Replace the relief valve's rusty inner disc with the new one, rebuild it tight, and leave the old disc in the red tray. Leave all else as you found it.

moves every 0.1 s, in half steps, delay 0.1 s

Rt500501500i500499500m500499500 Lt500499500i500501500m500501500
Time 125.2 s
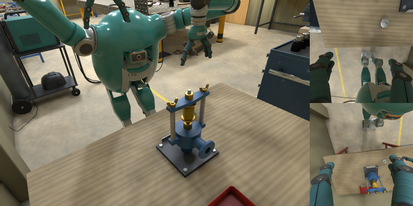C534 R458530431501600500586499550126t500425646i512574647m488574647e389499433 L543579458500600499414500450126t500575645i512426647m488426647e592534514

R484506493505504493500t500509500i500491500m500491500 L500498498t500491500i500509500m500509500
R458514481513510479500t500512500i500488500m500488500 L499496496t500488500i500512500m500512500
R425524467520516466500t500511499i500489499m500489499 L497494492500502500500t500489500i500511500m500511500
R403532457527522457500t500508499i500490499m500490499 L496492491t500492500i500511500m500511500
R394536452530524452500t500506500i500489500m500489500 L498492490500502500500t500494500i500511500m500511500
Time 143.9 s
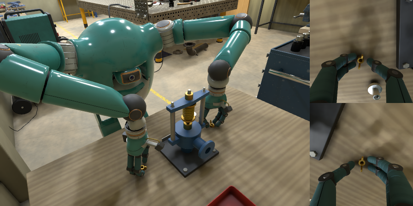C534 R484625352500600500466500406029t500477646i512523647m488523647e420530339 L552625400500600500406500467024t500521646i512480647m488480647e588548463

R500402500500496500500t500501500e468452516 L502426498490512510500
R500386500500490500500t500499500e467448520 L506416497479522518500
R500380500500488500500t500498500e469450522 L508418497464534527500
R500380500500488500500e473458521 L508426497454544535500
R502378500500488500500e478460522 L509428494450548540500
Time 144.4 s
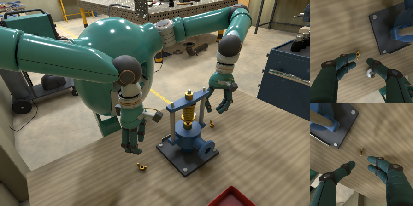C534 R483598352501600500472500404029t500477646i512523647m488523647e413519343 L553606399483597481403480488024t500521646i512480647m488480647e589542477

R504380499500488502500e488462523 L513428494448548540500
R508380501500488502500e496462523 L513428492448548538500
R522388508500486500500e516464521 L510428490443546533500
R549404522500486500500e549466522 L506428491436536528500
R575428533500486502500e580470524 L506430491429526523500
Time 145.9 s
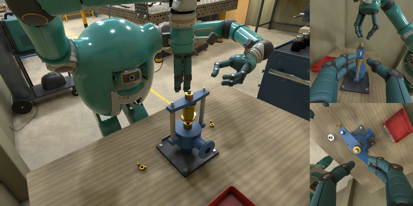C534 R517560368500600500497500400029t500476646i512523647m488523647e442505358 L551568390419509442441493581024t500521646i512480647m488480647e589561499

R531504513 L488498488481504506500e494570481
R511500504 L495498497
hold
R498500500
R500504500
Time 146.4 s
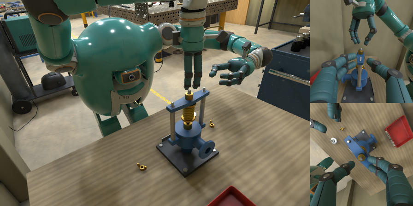C534 R523560370501600500500500400029t500476646i512523647m488523647e448506361 L548567388418500443443500582024t500521646i512480647m488480647e589575496

R500522502
R498540502500500502500t500504500i500496500m500496500
R498548500t500505500i500495500m500495500
R500544500t500505500i500495500m500495500
R500526500t500505500i500495500m500495500
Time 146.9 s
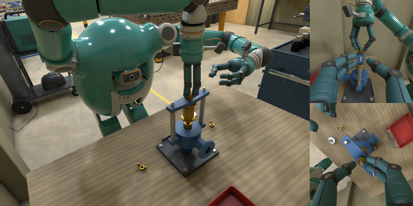C534 R523569371500600500500500400022t500480646i512519647m488519647e449508359 L548567388418500443443500582024t500521646i512480647m488480647e589575496

Rt500505500i500495500m500495500
Rt500500499i500499500m500495500
Rt500504498i500497499m500497499
Rt500512496i500491497m500493497
Rt500518493i500487495m500488495
Rt500514494i500490496m500491496
Ri500489496m500490496
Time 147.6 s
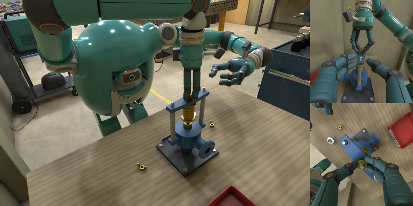C534 R523571371500600500500500400014t500484645i512516646m488515646e449509358 L548567388418500443443500582024t500521646i512480647m488480647e589575496

Rt500513495
hold
R500496500
R500484500t500515494i500489496m500489496
R500468500
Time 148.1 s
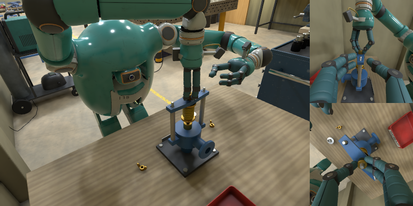C534 R523571371500600500500500400014t500484645i512515646m488515646e449509358 L548567388418500443443500582024t500521646i512480647m488480647e589575496

R500452500t500517493i500487495m500487495
R500442500t500518492i500485494m500486494
R502442500m500485494 L500500500
R496450503e497478517
R472470515t500518492
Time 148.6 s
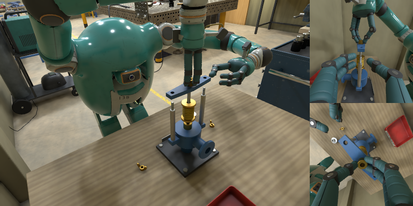C534 R523558371500600500500500400013t500484645i512515646m488515646e448506361 L548567388418500443443500582024t500521646i512480647m488480647e589575496

R446486526
R416498540e430492474
R399502547e419500466
R395520548e422514461
R402542544e431518466
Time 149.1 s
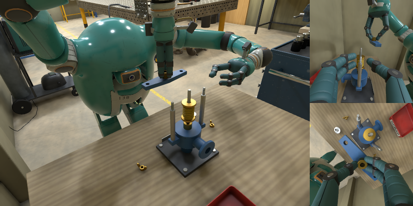C534 R503556380500600500500500400013t500485645i512515646m488515646e434503357 L548567388418500443443500582024t500521646i512480647m488480647e589575496

R421574533e448524471
R443596521e469528475
R463612511e489536474
R476616504e506540475 L497500496
R482618501e514544475 L481502487e497518486
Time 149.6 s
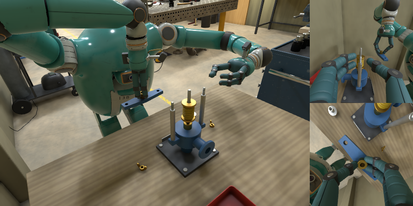C534 R487580386500600500500500400013t500484645i512515646m488515646e423510349 L548567388418500443443500582024t500521646i512480647m488480647e589575496

R482618499e520548476 L461504475e497534472
R482618499e524552477 L446506463e494544458
R482612501e527552479 L439506456e491548449
R486594503e523548484 L437508455500500500500e488548445
R490574502e522540488 L438506459e486544446
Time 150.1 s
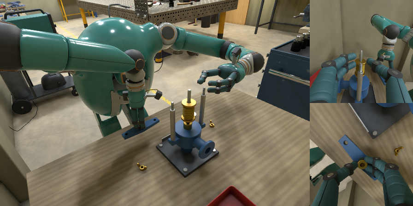C534 R482612386500600500500500400013t500484645i512515646m488515646e428523342 L536569379418500443443500582024t500521646i512480647m488480647e587584487

R496556499e519532492 L451508468e488528457
R498546500t500514495i500489496m500488496 L463508476
R500526500t500505499i500496499m500496499 L472512483
R500508500t500499500i500501500m500501500 L477510486
Rt500498500i500502500m500502500 L486506492
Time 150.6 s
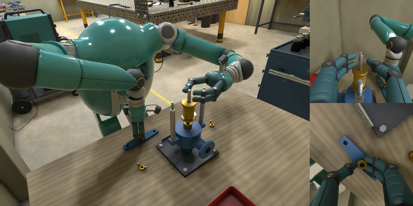C534 R481625386500600500500500400016t500483646i512516647m488516647e433532340 L524572371418500443443500582024t500521646i512480647m488480647e584591476

Rt500497499i500503500m500503500
Rt500497500i500504500m500504500 L502500500
Rt500492500i500508500m500509500
Rm500507500
hold
